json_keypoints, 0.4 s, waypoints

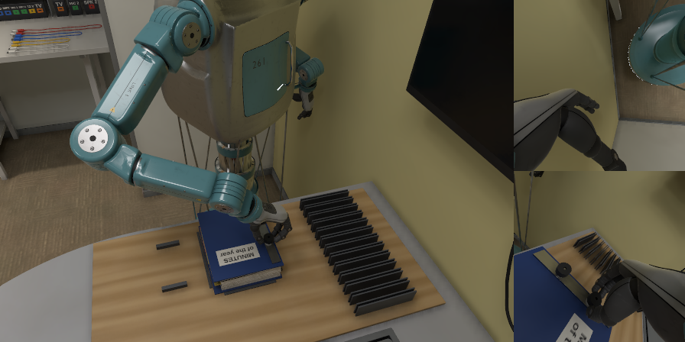R 374 -293 841, -1 -1 -100, 51 86 -1, 23, tips 14 26 124, 24 64 125, 6 64 124. L 15 318 786, -80 14 -59, -60 -29 75, 96, tips 15 12 123, 21 -106 124, 4 -106 125. Base. Camera 728 -795 1592, -47 59 -66, 77 63 2
{"right": {"points": [375.0, -291.1, 961.3, 363.5, -311.2, 841.6, 385.1, -274.3, 841.0], "thumb": [13.8, 26.4, 123.8], "index": [23.6, 64.3, 124.6], "middle": [6.0, 64.1, 124.3]}, "left": {"points": [110.6, 302.1, 855.9, -19.9, 301.3, 828.8, 49.5, 335.4, 742.3], "thumb": [15.2, 12.0, 123.1], "index": [21.2, -105.7, 124.2], "middle": [4.1, -106.2, 125.3]}, "base": [0.0, 0.0, 0.000]}

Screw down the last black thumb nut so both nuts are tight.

{"right": {"points": [374.9, -292.0, 962.0, 382.7, -311.1, 842.0, 367.0, -272.4, 842.1], "thumb": [13.2, 27.2, 123.7], "index": [23.5, 64.3, 124.4], "middle": [6.0, 65.1, 124.3]}, "left": {"points": [110.3, 302.1, 856.1, -20.1, 301.3, 828.6, 49.4, 335.5, 742.3]}, "base": [-0.1, 0.0, 0.000]}
